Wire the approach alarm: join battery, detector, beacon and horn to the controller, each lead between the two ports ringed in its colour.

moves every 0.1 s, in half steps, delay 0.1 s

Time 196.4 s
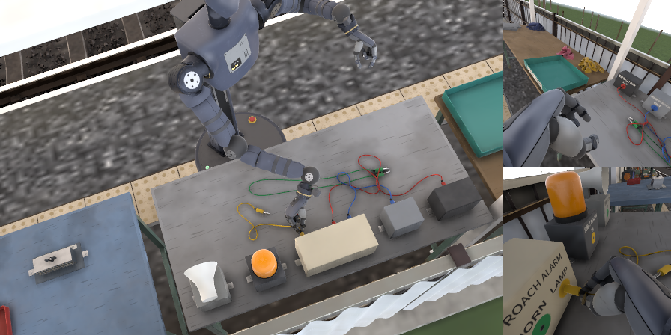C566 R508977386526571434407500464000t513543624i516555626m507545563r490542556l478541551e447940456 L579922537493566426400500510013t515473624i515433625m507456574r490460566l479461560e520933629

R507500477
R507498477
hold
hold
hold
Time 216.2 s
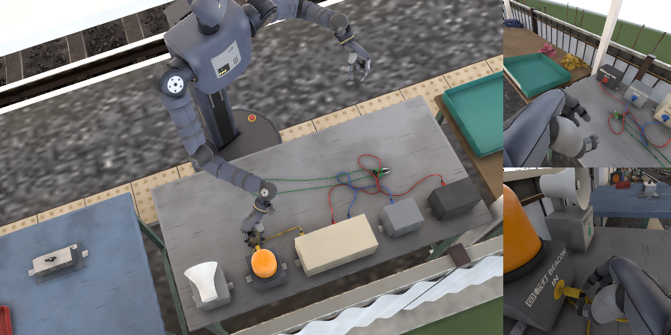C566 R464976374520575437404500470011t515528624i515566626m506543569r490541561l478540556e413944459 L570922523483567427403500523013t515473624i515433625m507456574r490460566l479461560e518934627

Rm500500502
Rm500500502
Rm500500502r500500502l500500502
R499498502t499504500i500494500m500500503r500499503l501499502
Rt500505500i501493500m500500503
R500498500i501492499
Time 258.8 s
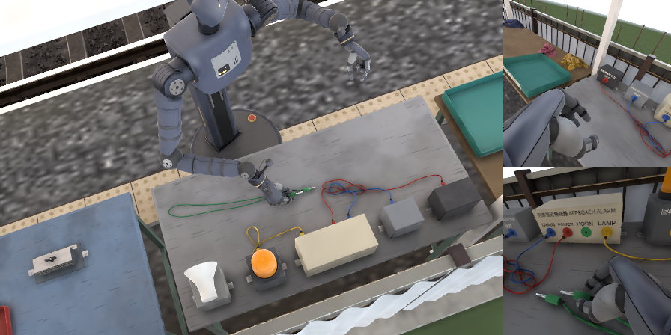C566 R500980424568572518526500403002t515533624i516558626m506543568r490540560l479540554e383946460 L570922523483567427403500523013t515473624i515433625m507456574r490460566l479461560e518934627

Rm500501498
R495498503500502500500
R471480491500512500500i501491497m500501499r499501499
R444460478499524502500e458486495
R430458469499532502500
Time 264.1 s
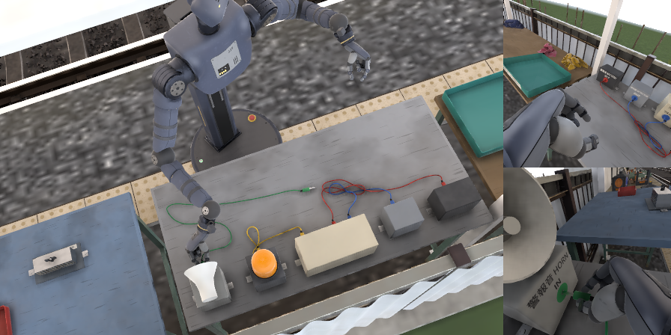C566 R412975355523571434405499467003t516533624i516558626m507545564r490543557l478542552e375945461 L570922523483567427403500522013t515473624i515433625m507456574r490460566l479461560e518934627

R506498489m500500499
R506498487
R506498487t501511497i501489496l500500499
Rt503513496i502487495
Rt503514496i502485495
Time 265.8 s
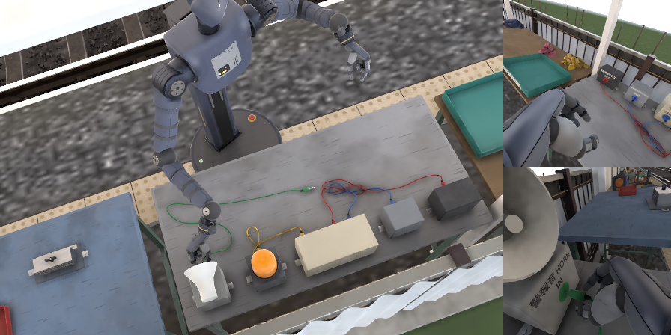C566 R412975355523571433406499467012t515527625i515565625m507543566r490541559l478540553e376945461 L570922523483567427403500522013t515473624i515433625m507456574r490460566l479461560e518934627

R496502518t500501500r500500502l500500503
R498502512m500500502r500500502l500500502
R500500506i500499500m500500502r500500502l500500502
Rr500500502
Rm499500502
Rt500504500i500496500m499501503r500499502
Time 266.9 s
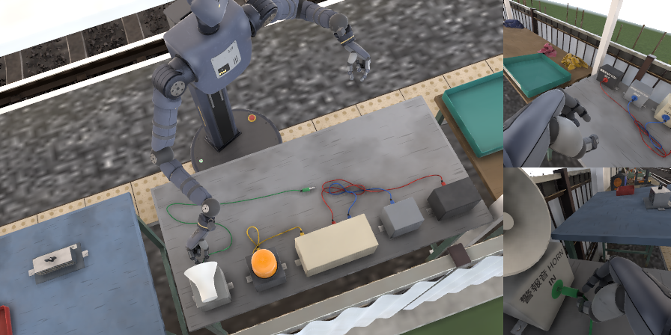C566 R411976358523571434405499467002t515534624i516559626m506544574r490540566l478539559e374945463 L570922523483567427403500522013t515473624i515433625m507456574r490460566l479461560e518934627

Rt500505500i501494500
Rt500505500i501494500
Rt500506500i500499500
R502500501t500507499i500500499
R503500499t500509499i500500499
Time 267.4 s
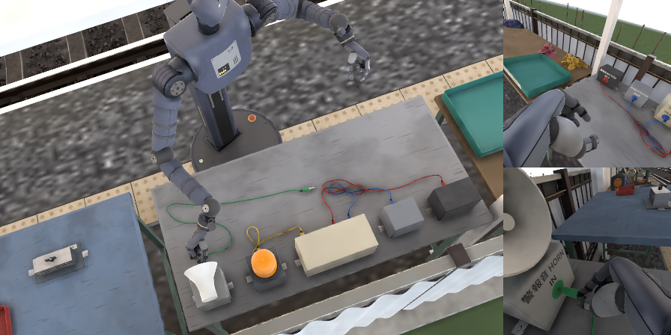C566 R411976357523571433405499467000t515537625i516556627m506544574r490540566l478539559e374945463 L570922523483567427403500522013t515473624i515433625m507456574r490460566l479461560e518934627

R504500493t501509497i501490497
R506502489t502516494i503482494m500500497r500500498l501500499
R506502487t504523491i505475490r500500497l501500497
R508502488t505525490i505475489m500500497
R508502488t505525490m500500497r500500497
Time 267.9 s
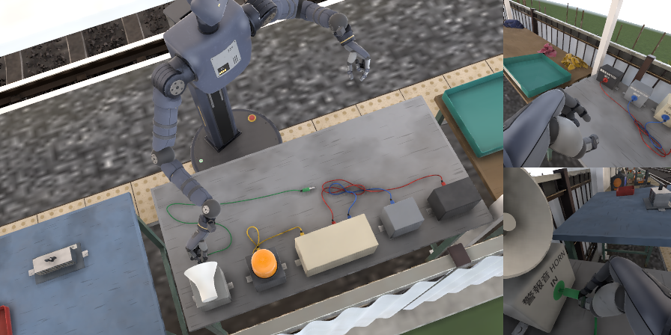C566 R411976356522572434405499468000t512538625i516553626m506544572r490540564l479539557e375945462 L569922524483567427403500523013t515473624i515433625m507456574r490460566l479461560e518934627

R511504487m500500497r500500497l500500498
R511504487m500500497l500500498 L502504501
R509504484t505524491m500500497r500500497l500501498
R510504482
R510504482m500500497r500501497l500501498
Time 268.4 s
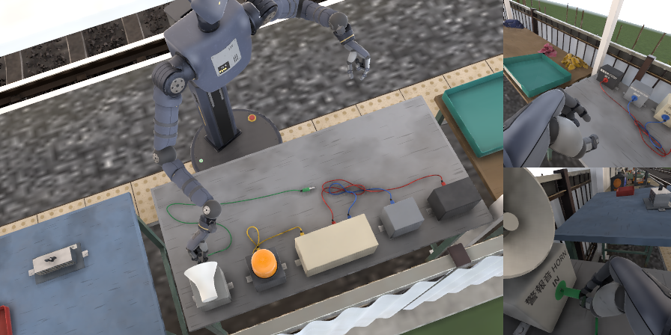C566 R412976356522571433405499468000t512539625i516554626m506544567r490540560l479540554e376945461 L570922524483566427403500523013t515473624i515433625m507456574r490460566l479461560e519934627

R508506482
R505506485m500500497l500501498
R506504487m500501498r499501498
R508504488
R509504486 L503504499
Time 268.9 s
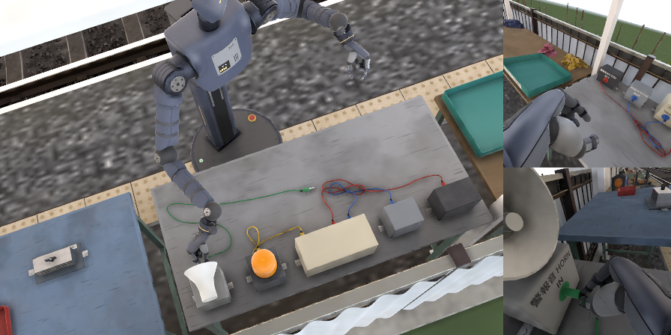C566 R412976354522571434405499468000t512539625i516554626m506544563r490541557l478541552e378944459 L569922524483567427403500523013t515473624i515433625m507456574r490460566l479461560e520934626

R509506484r500502499l500500499
R509506484
R509506484
R510506482
R509506480
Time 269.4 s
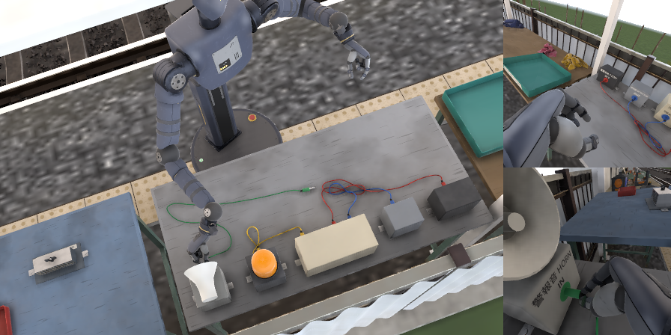C566 R413976354522571433405499468000t512539625i516554626m506545563r490543556l478542551e379944458 L570922525483566427403500523013t515473624i515433625m507456574r490460566l479461560e520934626

hold
R509506480
hold
hold
R507506484
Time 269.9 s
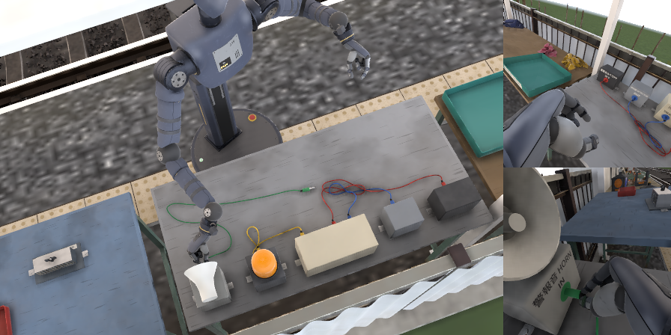C566 R413975354521572434405499468000t511539625i516555626m506545563r490543556l478542551e380944457 L570922525483566427403500523013t515473624i515433625m507456574r490460566l479461560e521934625

R506504487
R503502490
R502502492
R503500497
R503498499
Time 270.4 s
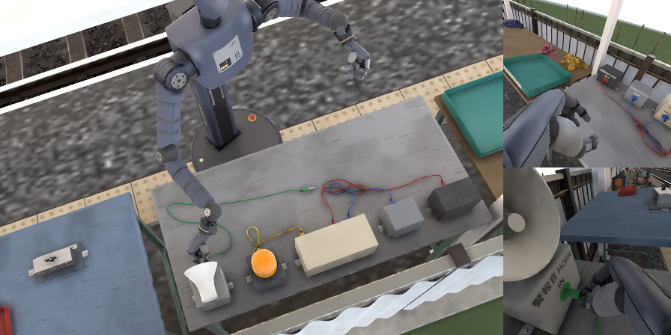C566 R413976354522572434405499468000t512539625i516554626m506545563r490543556l478542551e379944458 L570922524483567427403500523013t515473624i515433625m507456574r490460566l479461560e521934625

R502498501
R503496503 L503504503
R504494506
R502496507
R501496509
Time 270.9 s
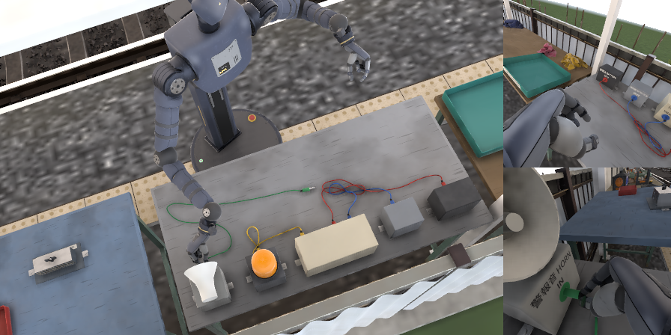C566 R412976354522572434405500468000t512538625i516554626m506545563r490543556l478542551e377945460 L570922522483567428403500523013t515473624i515433625m507456574r490460566l479461560e520934626

hold
hold
hold
R502498507
hold
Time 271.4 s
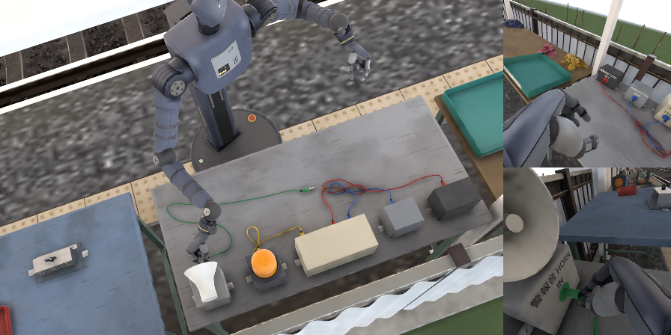C566 R412975354522571433405499468000t513538625i516554626m506545563r490543556l478542551e376945461 L570922523484567427403500522013t515473624i515433625m507456574r490460566l479461560e518934627

Ri504476490
Rt504516494i503484494m500500502r500499502l500499501
Rt502501498i500500498m500499507r500498506l501499503
Rt501491499i497515500m500500508r500499506l501498507
Rt501489499i498513499m500500506r500498508l501499505
Rt500489499i498512499m500501503
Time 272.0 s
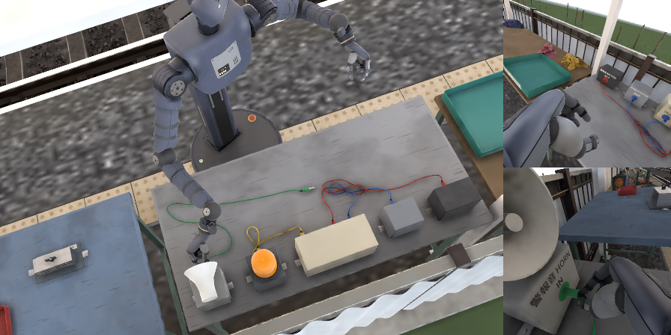C566 R412976354522571434405499467000t515536625i516557626m506544569r490542560l479540554e376945461 L570922523483567428403500522013t515473624i515433625m507456574r490460566l479461560e518934627

R498498506t500495500i500504499m500500502l500500502
Rt500499500i500501500
Ri500499501l500500502
Rm500499501
Ri500499500
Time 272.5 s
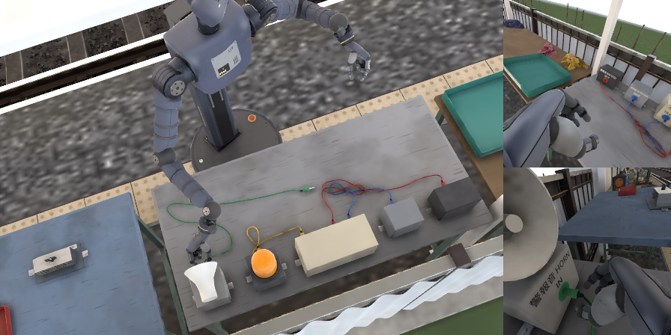C566 R412975354523571434406499467014t515527624i515567625m506544573r490540566l478539558e376945461 L570922523483567427403500522013t515473624i515433625m507456574r490460566l479461560e518934627

R499498508m500499501
R499496510m500500501
R499484521
R503468537500498500500e484494499
R516460562500486500500e463496511
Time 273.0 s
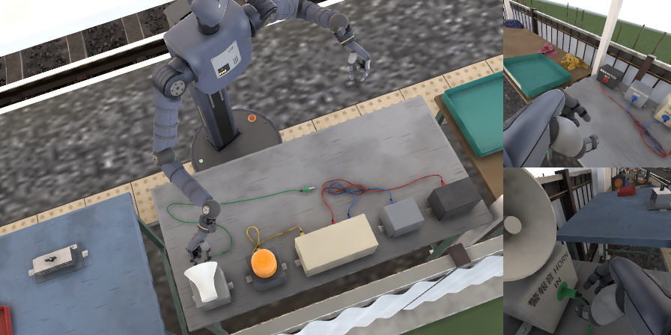C566 R412974356522571434405499467013t515527624i515566625m506544574r490540566l478540559e375945462 L570922523483567427403500522013t515473624i515433625m507456574r490460566l479461560e518934627

R530460583500474500500e450496524
R540468591502466501500e449496528
R547476589502462501500e452492524
R552486584502460501500e457490522
R554492581502460501500e461486517
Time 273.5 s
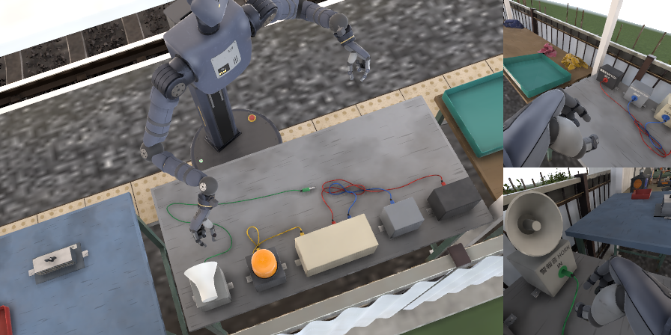C566 R420965376537572441415500447013t515527624i515566625m506544574r490540566l478540559e362945470 L570922523483567427403500523013t515473624i515433625m507456574r490460566l479461560e518934627

R555498577502460501500e465484512
R554500574500460500500e468484507
R554500572500460500500e472484503
R555502570499460502500e475482498
R555504569501460503500e479480493
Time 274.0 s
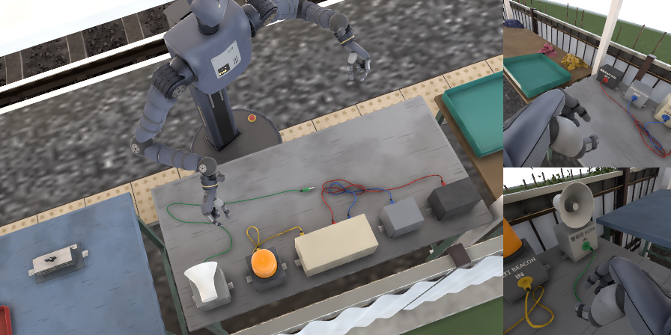C566 R434964395554573457437500422013t515527624i515566625m506544574r490540566l478540559e353942475 L570922523483567427403500522013t515473624i515433625m507456574r490460566l479461560e518934627

R554504566502460501500e481480487
R553506564502462501500e482480484
R553508564500462500500e486480479
R550508559499460502500e489476475
R546508553501462503500e490476472
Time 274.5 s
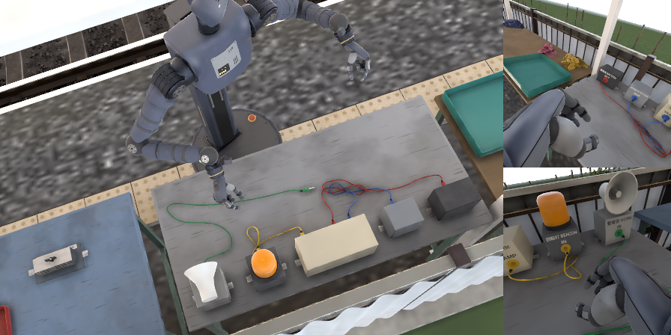C566 R448965413564574479469500405013t515527624i515566625m506544574r490540566l478540559e349939474 L570922523483567427403500522013t515473624i515433625m507456574r490460566l479461560e518934627

R535506541500470500500e492476472
R524504529500478500500e493482477
R514502515e495484482
Re496488486
hold
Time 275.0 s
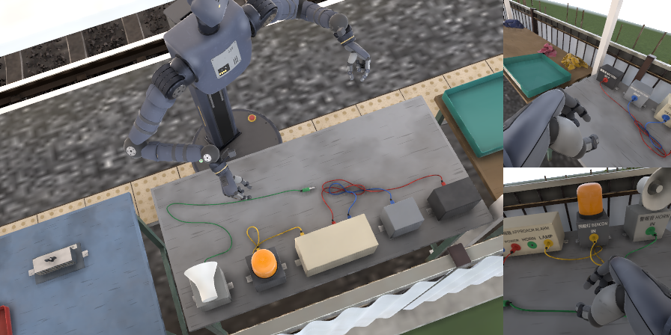C566 R458966424567574497496500400013t515527624i515566625m506544574r490540566l478540559e349937470 L570922523483567427403500522013t515473624i515433625m507456574r490460566l479461560e518934627

hold
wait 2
R501504504
R503504505
hold
hold
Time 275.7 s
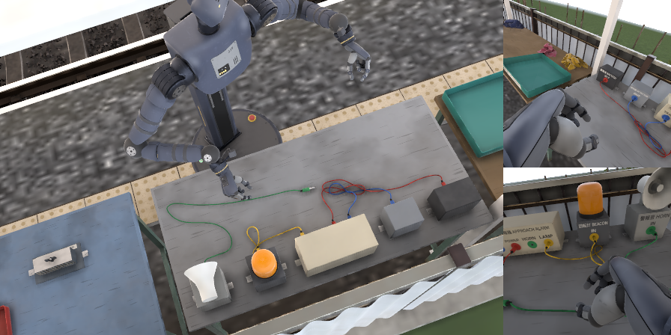C566 R458966424567574497496500400013t515527624i515566625m506544574r490540566l478540559e349937470 L570922523483567427403500522013t515473624i515433625m507456574r490460566l479461560e518934627

R501502504
hold
B502500505
B507500518
L502504507 B514500537
R506502502500498500500 B521501555
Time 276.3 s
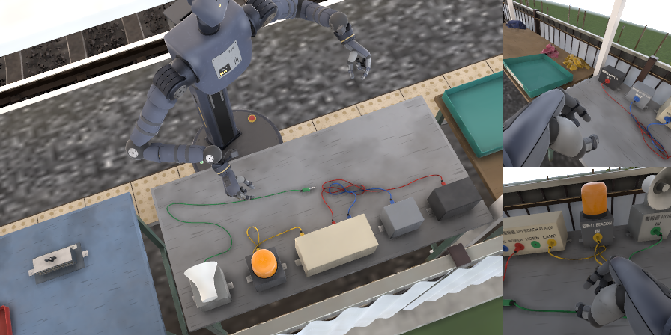C566 R463966424567574499499500400013t515527624i515566625m506544574r490540566l478540559e351937468 L571922526486567427402501520013t515473624i515433625m507456574r490460566l479461560e518934628

R508504502 B524502566
L505506504 B524502567
B522502559
B517501544
B508501524
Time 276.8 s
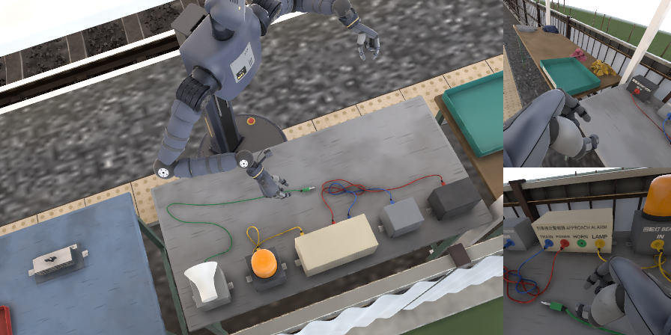C566 R500967426566574514520500402013t515527624i515566625m506544574r490540566l478540559e379937446 L584923549501567426400500499013t515473624i515433625m507456574r490460566l479461560e510934637

L494500504
R492498504 L493500502
L495500503
hold
hold
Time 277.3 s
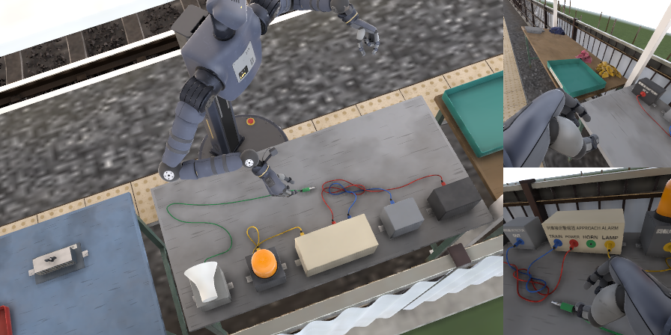C566 R503966427566574515523500403013t515527624i515566625m506544574r490540566l478540559e385936443 L584922552503567426400500496013t515473624i515433625m507456574r490460566l479461560e507934639

hold
hold
R497498503
L498502506
hold
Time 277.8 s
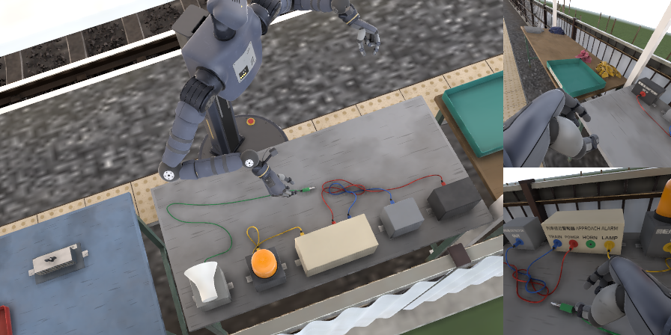C566 R503966427566574515523500403013t515527624i515566625m506544574r490540566l478540559e385936443 L584922552503567426400500496013t515473624i515433625m507456574r490460566l479461560e508934639

hold
hold
hold
R501502504
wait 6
R518506510
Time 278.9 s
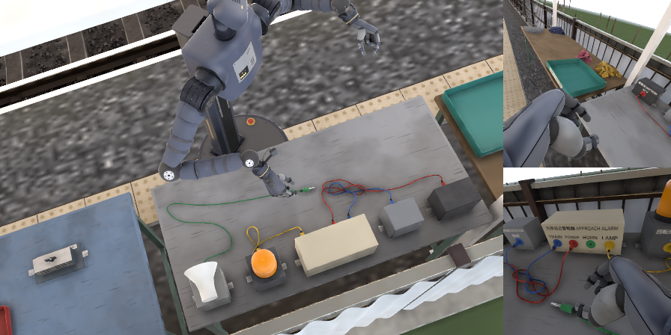C566 R503966427566574515523500403013t515527624i515566625m506544574r490540566l478540559e385936443 L584922552503567426400500496013t515473624i515433625m507456574r490460566l479461560e508934639

R534514517
R546534521500502500500
R546556521
R532562517
R518554510e518512508
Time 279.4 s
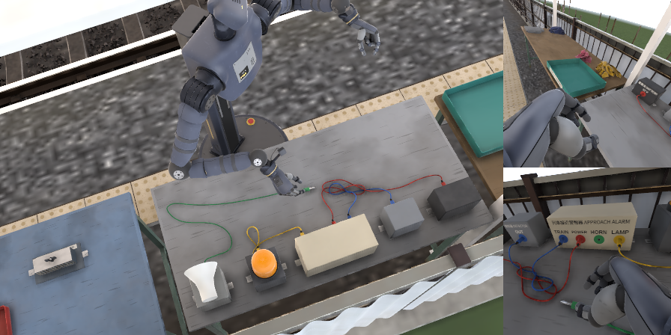C566 R511973430566574515522500402013t515527624i515566625m506544574r490540566l478540559e394944448 L585922552503567426400500496013t515473624i515433625m507456574r490460566l479461560e508934639

R506546506e508504501
R503536505500502500500e506502500
R501530504
R501522504
R501512504
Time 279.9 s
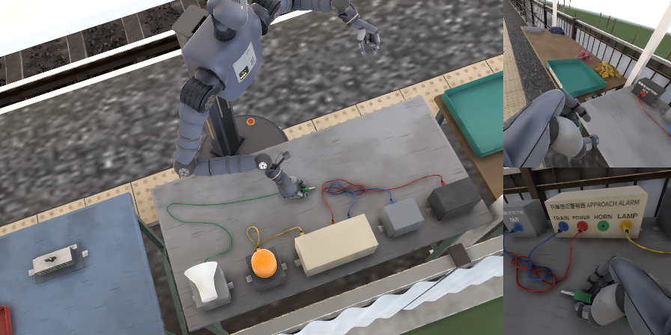C566 R514984431566574514521500402013t515527624i515566625m506544574r490540566l478540559e396948452 L584922552503567426400500496013t515473624i515433625m507456574r490460566l479461560e508934639

hold
Rt499504499i500495499m500500499
Rt500511498i501489497m500500497r500500498l501500498
Rt500517495i502482494r500500497
R498504506i502486495m500500497l501500497
